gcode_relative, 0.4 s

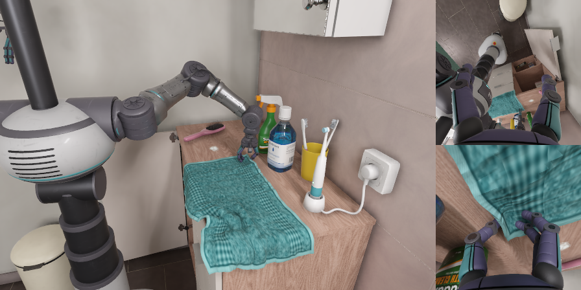R 207 -504 833, 18 3 -98, 9 99 5, 20, tips 0 -13 96, 8 22 97, -8 14 97. L 262 171 1188, 0 0 -100, 94 -34 0, 83, tips 0 50 96, 8 -49 97, -8 -49 97. Camera -618 -322 1290, 90 -8 -43, -10 -100 -1

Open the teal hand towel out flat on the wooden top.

T1 G91 G1 X0.0 Y0.0 Z0.0 A0.0 B0.0 C0.0 S0.0
T1 M100 (thumb) 0.0 6.9 0.1
T1 M100 (index) 0.0 -2.6 -0.1
T1 M100 (middle) 0.0 -6.1 -0.7
